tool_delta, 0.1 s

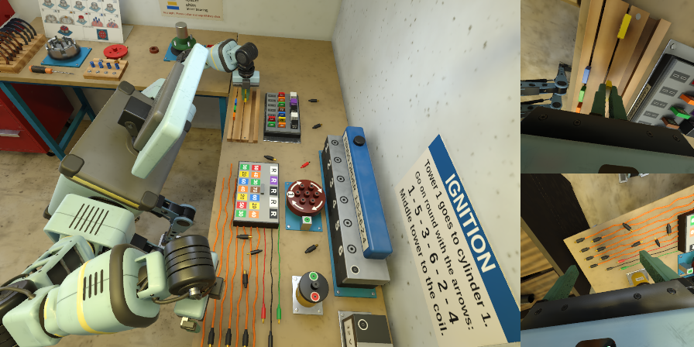R -80 644 138, 0 100 0, 17 0 99, 110. L -15 842 1023, 0 100 0, 100 0 5, 8. Base. Camera 912, 5 81 58, 100 -6 0

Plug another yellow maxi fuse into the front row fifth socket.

L497505491499500494492
